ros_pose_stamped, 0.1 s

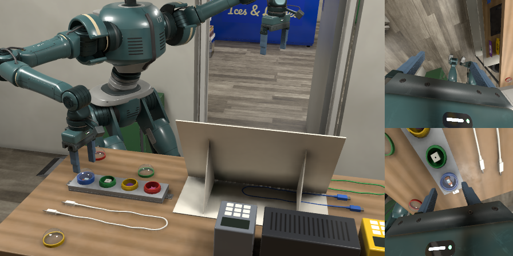R 395 -460 859, -1 0 -100, 36 -93 0, 60. L 500 290 1095, 0 0 -100, 0 -100 0, 110. Base. Camera 1387 -964 1492, -65 62 -43, 69 73 1
right_pose: {position: {x: 0.3955, y: -0.4603, z: 0.8591}, orientation: {x: -0.983, y: -0.182, z: 0.003, w: 0.000}}
right_gripper: {position: 0.0599}
left_pose: {position: {x: 0.4997, y: 0.2899, z: 1.0949}, orientation: {x: -1.000, y: -0.001, z: 0.000, w: 0.000}}
left_gripper: {position: 0.1100}
base: {forward: 0.0000, left: 0.0000, turn_left: 0.000}

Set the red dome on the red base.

right_pose: {position: {x: 0.3772, y: -0.4426, z: 0.8704}, orientation: {x: -0.975, y: -0.222, z: -0.006, w: 0.001}}
right_gripper: {position: 0.0639}
left_pose: {position: {x: 0.4996, y: 0.2901, z: 1.0949}, orientation: {x: -1.000, y: -0.001, z: 0.000, w: 0.000}}
base: {forward: 0.0002, left: 0.0000, turn_left: 0.000}
